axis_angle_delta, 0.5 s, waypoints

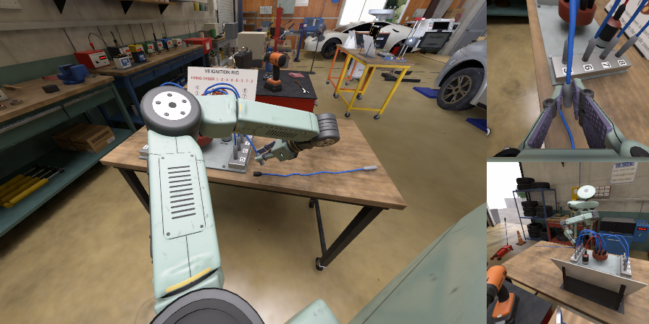R 622 -329 952, 65 32 -69, 56 -81 15, 16. Base. Head -29 41. Camera 230 -40 1349, 66 -36 -66, -48 -88 0

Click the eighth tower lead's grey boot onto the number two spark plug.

position: 0.1 6.4 8.0; rotation: -0.06 0.10 -0.99 25.5; gripper: 0.0
base: 0.0 0.0 0.0
head: 0.1 0.0
